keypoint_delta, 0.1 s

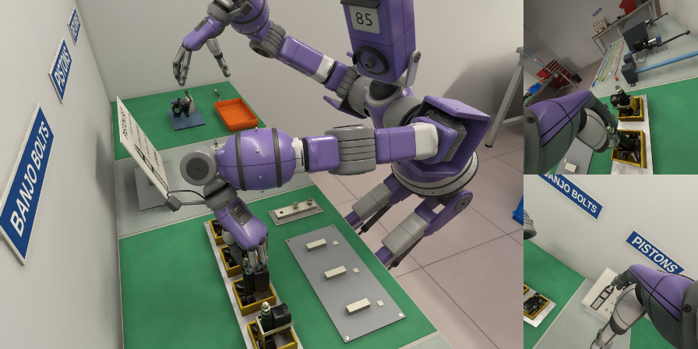R -159 309 844, 0 100 0, -94 0 -35, 96, tips 15 -12 123, 21 106 124, 4 106 125, -13 107 122. L -56 558 452, 0 100 0, -80 0 60, 10, tips 15 -34 124, 23 -60 125, 6 -58 125, -10 -40 66. Base. Camera 1491, -2 59 80, 100 4 0

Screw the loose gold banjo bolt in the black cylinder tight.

R500500500 L500500500505500499494500500t500500500i500504500m500503500r500500499 B500500500
